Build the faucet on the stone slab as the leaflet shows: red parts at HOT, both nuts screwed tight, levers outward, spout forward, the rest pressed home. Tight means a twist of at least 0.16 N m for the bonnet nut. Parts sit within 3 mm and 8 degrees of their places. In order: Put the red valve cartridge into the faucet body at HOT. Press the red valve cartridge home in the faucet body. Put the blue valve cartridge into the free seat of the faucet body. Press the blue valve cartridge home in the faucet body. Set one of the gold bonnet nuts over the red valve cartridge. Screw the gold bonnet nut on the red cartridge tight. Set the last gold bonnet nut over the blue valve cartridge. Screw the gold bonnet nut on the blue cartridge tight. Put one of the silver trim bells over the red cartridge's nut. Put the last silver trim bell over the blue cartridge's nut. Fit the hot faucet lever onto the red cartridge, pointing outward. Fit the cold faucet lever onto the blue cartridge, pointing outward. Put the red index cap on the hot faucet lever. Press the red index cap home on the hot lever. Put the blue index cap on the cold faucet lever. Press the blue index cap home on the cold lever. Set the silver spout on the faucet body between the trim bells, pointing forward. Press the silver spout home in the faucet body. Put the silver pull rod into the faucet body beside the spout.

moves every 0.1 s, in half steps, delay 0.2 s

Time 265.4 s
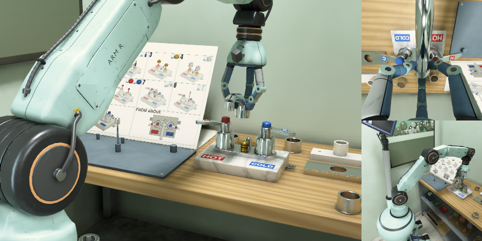C515 R541563511496600492441504581027t500479646i519511646m481511646e491491448

R497512499
R498500501
hold
hold
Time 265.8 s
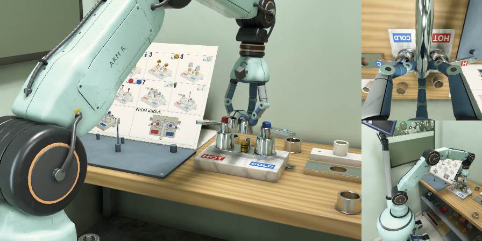C515 R542569511496600492441504581027t500479646i519511646m481511646e491492448

R500500500498500501500
Ri466479472m534477473
hold
hold
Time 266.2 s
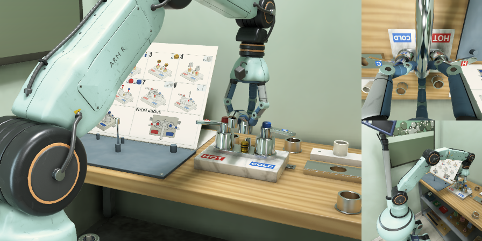C515 R542569511496600492441504581027t500479646i519511646m481511646e492492449

R499498498500498500500
R498502497499494498500
R498512497
R497524499
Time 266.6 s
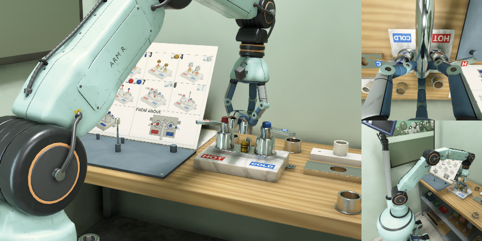C515 R542570511497600492440505580027t500478646i518511646m481511646e491492448

R500532500
R500534500
R502526499
R499516498
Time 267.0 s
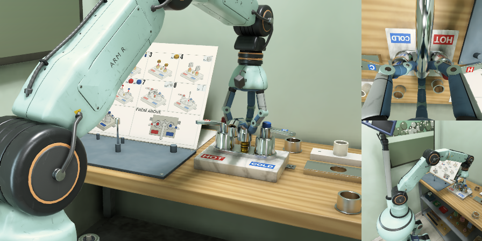C515 R541576511497600491439505579027t500478646i518511646m481511646e492493449

R500506500
hold
hold
R499500498t500523488i473483481m527482482
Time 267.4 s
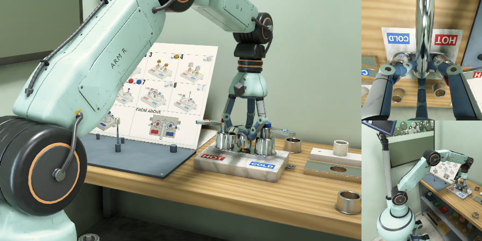C515 R541578511497600491439505579027t500478646i518511646m481511646e492493450

Rt500508497i490494496m510493496
Rt500499500i501500500m499500500
Rt500497500i503502500m498502500
Rt500496500i504502500m496502500
Rt500493500i506504500m493504500
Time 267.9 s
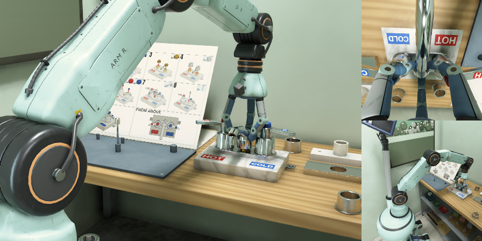C515 R541578510497600491439505579031t500476647i520511647m479512646e492493449

Rt500493500m494503500
Rt500496500
Rt500497500m499501500
Ri502502500
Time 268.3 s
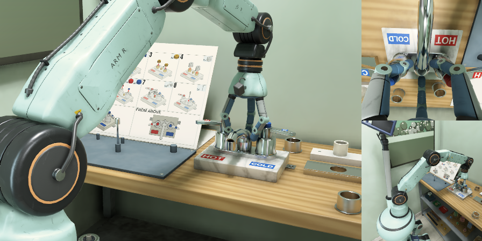C515 R541578510497600491439505579043t500471646i525514646m474515646e492493449

R501500502502500499500t500497501
R502500499506500499500i502503500
R501494497510500497500t500497501
R502480499511500496500t500497501i502503501
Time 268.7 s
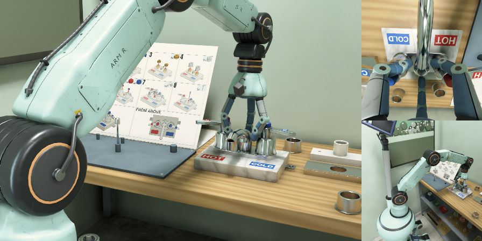C515 R541578510497600492439504579044t500470646i526514646m473516646e491492449

R502464499511500496500t500497501
R501464497i500500501
R499472498t500501500i499499500
R500486500
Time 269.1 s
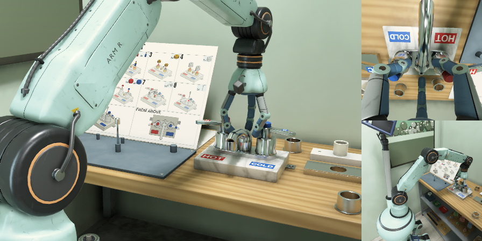C515 R542573510500600500440500580048t500467647i528517647m473516646e489487444

R501494502t500502499
hold
hold
Rt500505500i495497499m503498500
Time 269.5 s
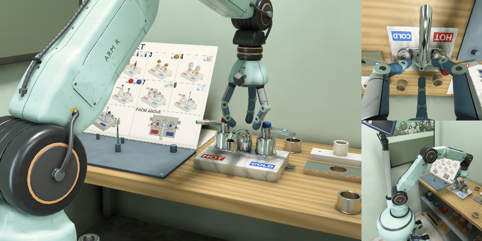C515 R542570510500600500439500580047t500469647i527516647m473516646e489487444

Ri495497500
Rm503498501
Rt500504500i496498500m503498500
Rt500504500i496497500m504498500
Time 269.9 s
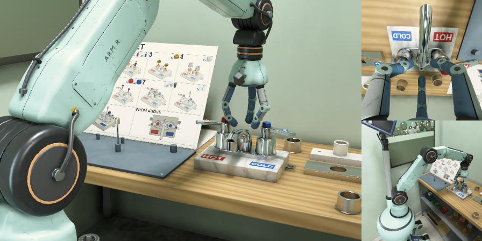C515 R542570510500600500439500580038t500473646i523514647m476514646e489487444

Rt500504500i495497500m505497500
Rt500504500i496497500
Rt500504500i495497500m504498500
Rt500504500i495497500m504497500
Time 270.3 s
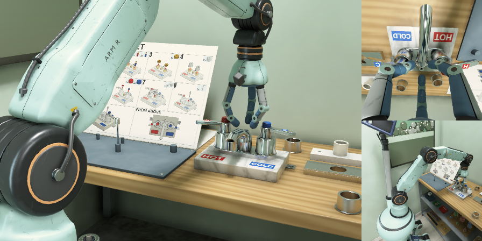C515 R542570510500600500439500580028t500478646i519511647m480512647e489487444

Rt500504500i495497500m504497500
Rt500504500i495497500m504497500
Rt500504500i495497500m505498500
Rt500504500i495497500m505498500
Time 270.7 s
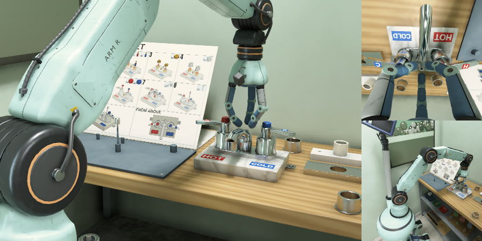C515 R542570510500600500439500580017t500483646i513508647m484509647e489487444

Rt500504500i495497500m505498500
Rt500504500i495497500m505497500
Rt500505500i495497499m505497499
Rt500505500i495498499m505497499
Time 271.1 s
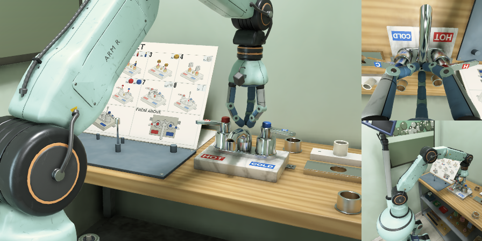C515 R542570510500600500439500580006t500488646i508504647m490506647e489487444

Rt500505500m505497500
Rt500505500
R500504500t500502499i496498498m503498498
R500510500t500505497i493496496m506497496
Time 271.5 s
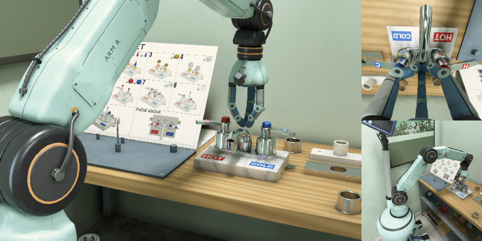C515 R542570510500600500439500580000t500492647i506504648m493504648e489487444

R500516500t500505497m506496496
R500518500t500505498
R500520500m506497497
R499524498
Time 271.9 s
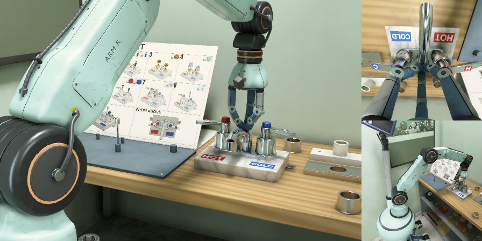C515 R542573510500600500439500580000t500492647i505504647m493504647e489487445

R499532498
R499538498t500511494i486492492m514493492
R499542498t500525483i470482474m531483474
R498546497t500537469i459476452m542477452
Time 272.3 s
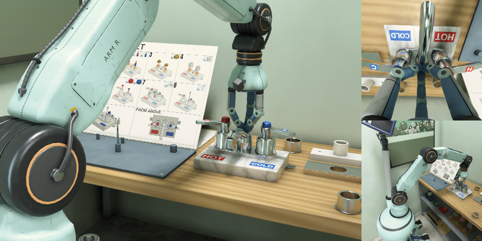C515 R542573511501600501439500580000t500492647i505503646m492503647e489487445

Rt500538467i459476448m544476448
R496546498t500537468i460475449m543475449
Rt500536469
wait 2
R496530498t500532473i463477456m540477456
R496512498t500516488i480487481m524486480
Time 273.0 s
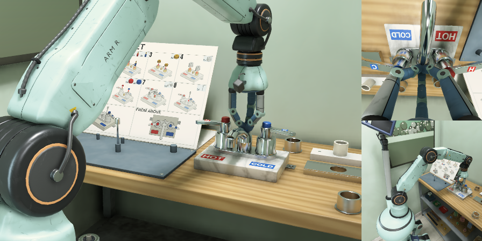C515 R542573511502600502439500580000t500494645i502503645m493504646e489487445

R495476496t500494499i506501498m499500497
R492438495t500485502i516507502m489507501
R480422502i514508502
R458434509500498500500t500490502
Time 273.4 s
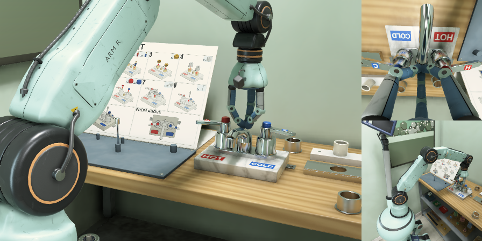C515 R541567510500600500439500580003t500489645i507504644m491504644e488486444

R425462515i505503501
R396486520
R381498522
R374500524
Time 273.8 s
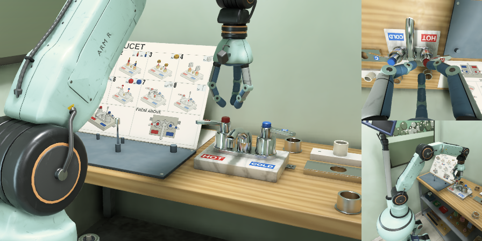C515 R526558513501600500439500579025t500479647i518510647m482510647e480480441

R373502522500498500500
R373506522
R370514524
R373522525499498503500
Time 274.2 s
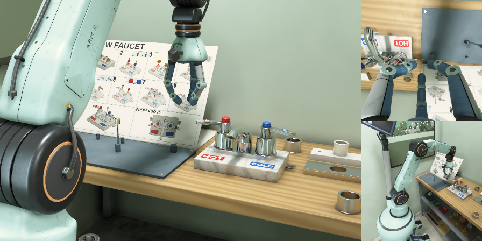C515 R499559518501600500438501579025t500479647i518510647m482510647e470475439

R374526524
R381528522
R401522517
R428516515501498502500
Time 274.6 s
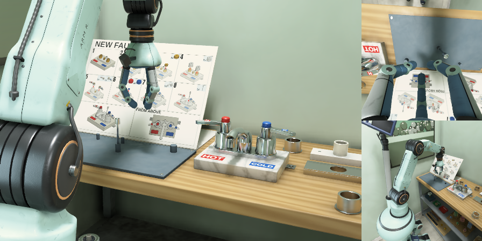C515 R472564524501600500437501578025t500479647i518510647m482510647e462475441

R461508509
R486502504
hold
hold
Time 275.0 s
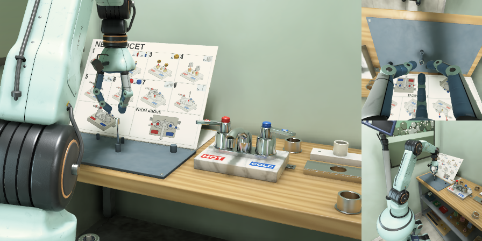C515 R461566526500600500437500578025t500479647i518510647m482510647e459476443

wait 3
R502502499
R501508497
R501524497
R502540499
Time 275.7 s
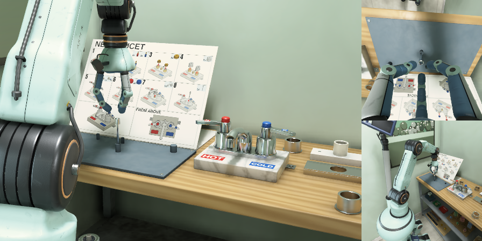C515 R461566526500600500437500578025t500479647i518510647m482510647e459476443

R502540499
R500530500
R500516500
R500506500
